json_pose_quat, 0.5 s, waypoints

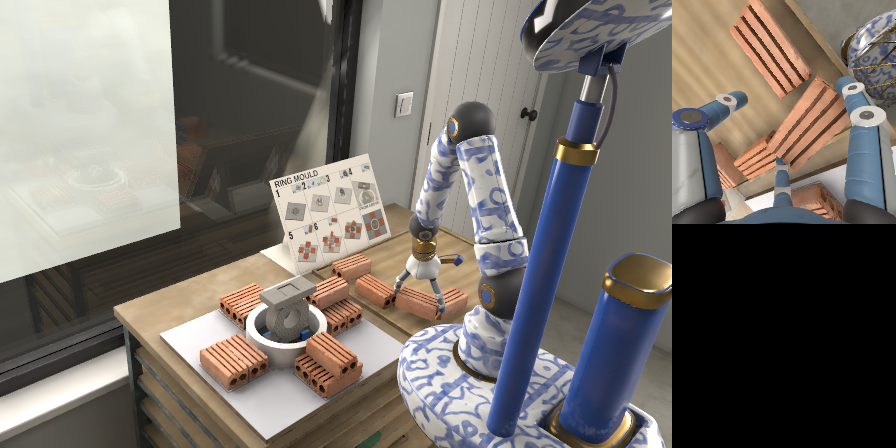R 386 -204 90, 9 -33 -94, -24 91 -34, 117, tips 0 -54 147, 66 32 150, -64 33 150. Base. Camera -384 961 984, 62 -64 -46, -69 -72 7
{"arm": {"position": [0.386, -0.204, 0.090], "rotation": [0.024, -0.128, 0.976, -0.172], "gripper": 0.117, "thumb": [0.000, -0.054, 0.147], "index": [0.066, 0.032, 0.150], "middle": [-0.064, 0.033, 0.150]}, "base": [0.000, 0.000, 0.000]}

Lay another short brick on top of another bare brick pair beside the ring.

{"arm": {"position": [0.390, -0.188, 0.158], "rotation": [0.019, -0.102, 0.979, -0.174], "gripper": 0.102, "index": [0.045, 0.028, 0.154], "middle": [-0.042, 0.031, 0.152]}}
